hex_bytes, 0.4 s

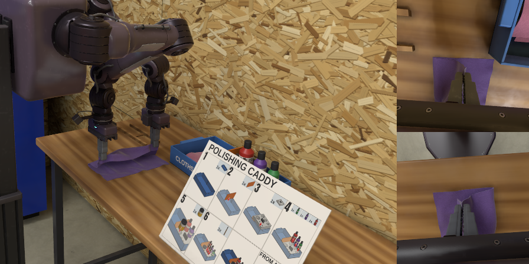R -254 784 1582, 2 100 -3, -64 4 77, 2. L -92 784 1715, 2 100 -3, 64 -3 -77, 2. Base. Camera 846, 3 39 92, 100 -8 0

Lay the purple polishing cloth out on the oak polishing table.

7FC7518E98167FF7FBFD080D8AC8E87E47FE7FFFE6800800800
